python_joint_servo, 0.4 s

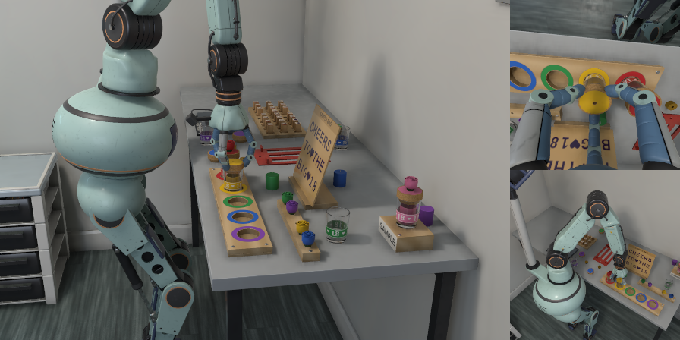R joints 51 29 133 25 14 -140, 200 -276 87, 1 0 -100, 43 90 0, 40, tips 0 -25 144, 20 13 145, -32 17 147. Torso joints 290. Base. Camera 41 -1600 594, 15 92 -37, 99 -16 1
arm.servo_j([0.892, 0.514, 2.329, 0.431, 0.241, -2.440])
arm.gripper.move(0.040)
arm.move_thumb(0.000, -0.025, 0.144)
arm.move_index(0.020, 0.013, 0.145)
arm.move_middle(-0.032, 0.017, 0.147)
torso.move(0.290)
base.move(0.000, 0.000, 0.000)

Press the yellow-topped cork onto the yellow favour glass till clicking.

arm.servo_j([0.886, 0.561, 2.318, 0.491, 0.210, -2.496])
arm.gripper.move(0.025)
arm.move_thumb(0.000, -0.004, 0.134)
arm.move_index(-0.007, -0.004, 0.126)
arm.move_middle(0.008, -0.004, 0.125)
